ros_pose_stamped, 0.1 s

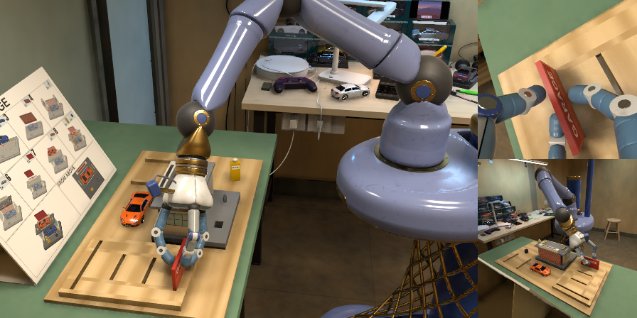R 584 207 56, 18 57 -80, 26 -81 -52, 28, tips 0 -22 147, 19 11 146, -19 11 147. Base. Camera 610 977 684, -14 -86 -49, -99 16 0
pose: {position: {x: 0.5837, y: 0.2066, z: 0.0555}, orientation: {x: -0.944, y: -0.098, z: -0.127, w: 0.289}}
gripper: {position: 0.0275}
thumb: {thumb_x: 0.0000, thumb_y: -0.0220, thumb_z: 0.1466}
index: {index_x: 0.0187, index_y: 0.0109, index_z: 0.1464}
middle: {middle_x: -0.0187, middle_y: 0.0109, middle_z: 0.1466}
base: {forward: 0.0000, left: 0.0000, turn_left: 0.000}

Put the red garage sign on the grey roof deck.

pose: {position: {x: 0.5834, y: 0.2066, z: 0.0557}, orientation: {x: -0.944, y: -0.098, z: -0.127, w: 0.288}}
gripper: {position: 0.0247}
thumb: {thumb_x: 0.0000, thumb_y: -0.0190, thumb_z: 0.1465}
index: {index_x: 0.0167, index_y: 0.0099, index_z: 0.1464}
middle: {middle_x: -0.0167, middle_y: 0.0099, middle_z: 0.1466}
base: {forward: -0.0001, left: -0.0001, turn_left: 0.000}
